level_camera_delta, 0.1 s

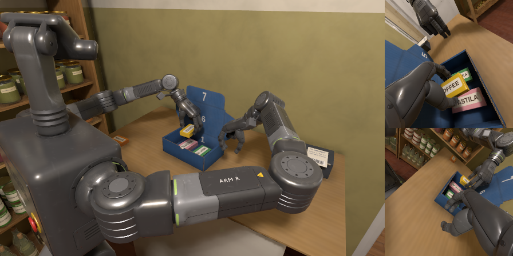R 146 465 675, 0 100 0, -84 0 55, 32, tips 15 23 124, 24 70 125, 6 70 125, -10 41 66, -21 39 60. L -8 485 849, 0 100 -1, -87 0 50, 45, tips 15 -15 124, 23 -74 126, 7 -75 125, -10 -42 56, -22 -42 51. Base. Camera 1469, 0 49 87, 100 -1 0

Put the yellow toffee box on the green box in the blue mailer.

R500500500500500500501t500500500i500500500m499500500r500500500l500500500 L542501470501514500485t501485498i499508499m500507499r500500500l501500500 B500500500
